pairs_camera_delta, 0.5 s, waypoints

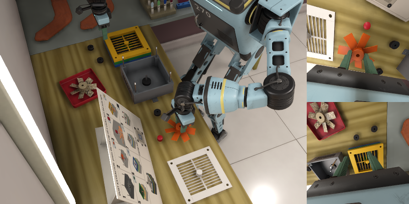R -227 -315 1535, -1 58 81, -38 -75 54, 56. L 110 94 1370, -1 58 81, -38 -75 54, 36. Base. Camera 1240, 0 -59 -81

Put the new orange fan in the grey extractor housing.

R: position x=+0 y=+0 z=+0 rotation rx=+0.0 ry=-0.1 rz=+0.1 | L: position x=-37 y=-106 z=-25 rotation rx=+0.0 ry=+0.4 rz=-0.3 grip=-36 | base forward=+0 left=+0 turn_left=+0.0
